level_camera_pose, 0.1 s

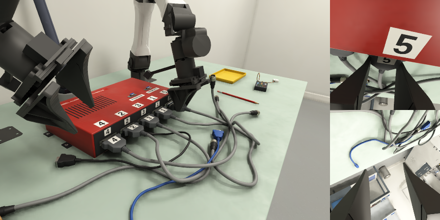R -135 179 327, 70 70 12, 25 -40 88, 55. L 66 294 628, 27 95 -17, 55 -1 83, 40. Camera 334, 2 44 90, 100 -5 0
R466545332570570512525460588055 L516574407527595483555499583040

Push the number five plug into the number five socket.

R466545332571570512525460588055 L516573407528595483555499583030
